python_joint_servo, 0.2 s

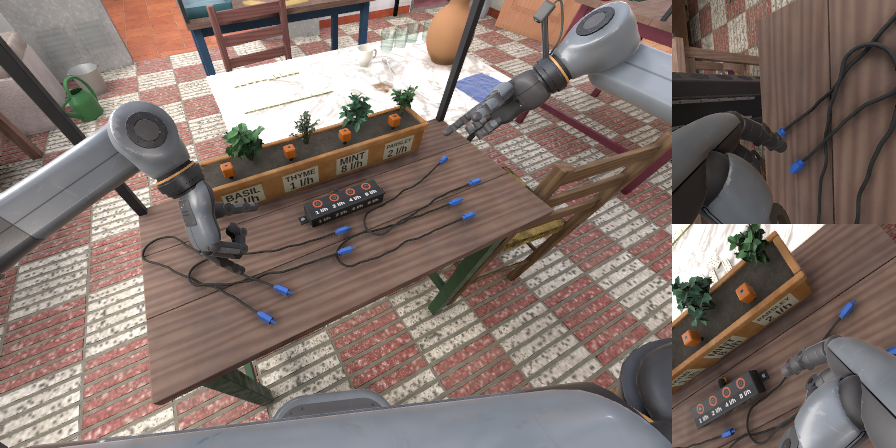R joints 63 82 -69 67 -43 82 -141, 574 -302 1009, -37 85 -38, 61 -9 -79, 71, tips 17 -13 122, 29 105 124, 6 44 75, -13 40 67. L joints 37 64 -35 108 -74 96 17, 419 127 911, 23 -62 -75, 90 -17 41, 71, tips 17 13 122, 29 -105 124, 6 -44 75, -13 -40 67. Torso joints 584. Base. Camera 124 -7 1331, 59 -6 -80, -10 -100 0
right.servo_j([1.105, 1.425, -1.196, 1.163, -0.747, 1.424, -2.459])
right.gripper.move(0.071)
right.move_thumb(0.017, -0.013, 0.122)
right.move_index(0.029, 0.105, 0.124)
right.move_middle(0.006, 0.044, 0.075)
right.move_ring(-0.013, 0.040, 0.067)
left.servo_j([0.645, 1.118, -0.618, 1.879, -1.299, 1.675, 0.294])
left.gripper.move(0.071)
left.move_thumb(0.017, 0.013, 0.122)
left.move_index(0.029, -0.105, 0.124)
left.move_middle(0.006, -0.044, 0.075)
left.move_ring(-0.013, -0.040, 0.067)
torso.move(0.584)
base.move(0.000, 0.000, 0.000)

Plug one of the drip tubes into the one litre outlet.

right.servo_j([1.105, 1.425, -1.196, 1.163, -0.746, 1.426, -2.458])
right.move_index(0.029, 0.105, 0.123)
left.servo_j([0.749, 1.020, -0.792, 1.792, -1.156, 1.753, 0.446])
left.move_index(0.029, -0.105, 0.123)
